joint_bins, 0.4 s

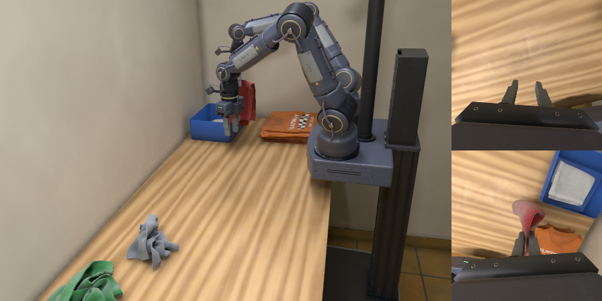R joints 10 35 33 78 -38 82 6, 526 -182 325, 0 0 -100, 37 -93 0, 8. L joints -11 23 -5 105 -22 57 -1, 438 202 252, 0 0 -100, -34 -94 0, 36. Torso joints 575. Base. Camera -29 1519 809, 32 -85 -41, -94 -33 -5

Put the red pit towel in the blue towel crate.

132 134 113 98 133 138 153 12 128 128 128 128 128 128 128 84 128 128 128 128
